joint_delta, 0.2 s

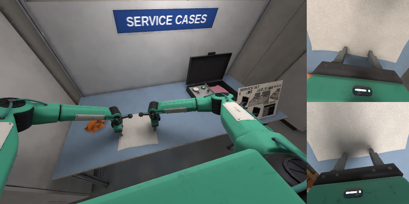R joints 66 32 -97 94 -113 73 -19, 544 -131 15, 0 -1 -100, 100 -7 0, 69. L joints 86 22 -126 90 -96 53 -23, 565 118 14, 0 1 -100, -100 7 0, 65. Torso joints 779. Base. Head -14 46. Camera 134 -20 721, 67 -17 -72, -25 -97 0

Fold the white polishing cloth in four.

R500500500499501500499494 L497499499497497497501497 B500500500
